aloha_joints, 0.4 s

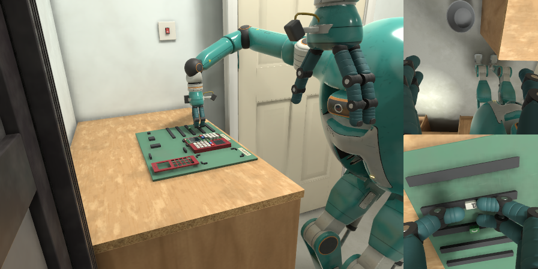R joints 102 103 -91 107 -78 68 119, 448 -430 18, 1 6 -100, 9 99 6, 13, tips 0 -16 129, 12 15 131, -12 14 131. L joints 137 84 -81 117 -61 98 -26, 414 217 243, 0 0 -100, 0 -100 0, 126, tips 0 75 145, 12 -74 147, -12 -74 147. Torso joints 384. Base. Camera 735 570 354, -27 -90 -33, -95 31 -5
[2.391, 1.464, -1.410, 2.038, -1.063, 1.702, -0.448, 1.00, 0.000, 0.075, 0.145, 0.012, -0.074, 0.147, -0.012, -0.074, 0.147, 1.777, 1.794, -1.586, 1.866, -1.355, 1.181, 2.077, 0.10, 0.000, -0.016, 0.129, 0.012, 0.015, 0.131, -0.012, 0.014, 0.131, 0.384, 0.000, 0.000, 0.000]

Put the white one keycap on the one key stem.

[2.390, 1.464, -1.410, 2.038, -1.063, 1.702, -0.448, 1.00, 0.000, 0.075, 0.145, 0.012, -0.074, 0.147, -0.012, -0.074, 0.147, 1.776, 1.794, -1.586, 1.867, -1.356, 1.179, 2.078, 0.02, 0.000, -0.011, 0.129, 0.012, 0.010, 0.131, -0.012, 0.009, 0.131, 0.384, 0.000, 0.000, 0.000]
